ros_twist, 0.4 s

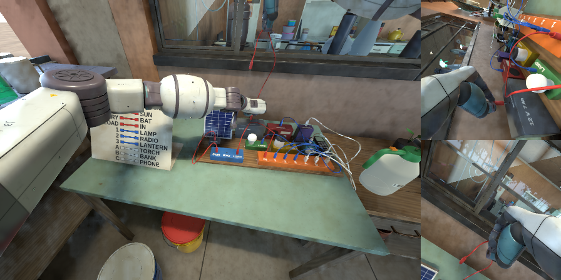R 942 -95 519, 29 -1 -96, 96 1 29, 0, tips 24 48 134, 28 64 136, 9 56 80. L 937 -108 169, 73 -2 -68, -15 97 -18, 0, tips 21 -47 153, 25 -68 155, 9 -56 79. Base. Camera 230 12 584, 74 10 -66, 14 -99 0

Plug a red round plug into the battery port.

right_twist: {linear: {x: 0.000, y: 0.000, z: 0.000}, angular: {x: 0.00, y: 0.00, z: 0.00}}
right_gripper: {position: 0.000}
right_thumb: {thumb_x: 0.000, thumb_y: 0.000, thumb_z: 0.000}
right_index: {index_x: 0.000, index_y: 0.000, index_z: 0.000}
right_middle: {middle_x: 0.000, middle_y: 0.000, middle_z: 0.000}
left_twist: {linear: {x: -0.002, y: 0.000, z: 0.010}, angular: {x: 0.00, y: 0.00, z: 0.00}}
left_gripper: {position: 0.000}
left_thumb: {thumb_x: 0.000, thumb_y: 0.000, thumb_z: 0.000}
left_index: {index_x: 0.000, index_y: 0.000, index_z: 0.000}
left_middle: {middle_x: 0.000, middle_y: 0.000, middle_z: 0.000}
cmd_vel: {linear: {x: 0.000, y: 0.000}, angular: {z: 0.000}}
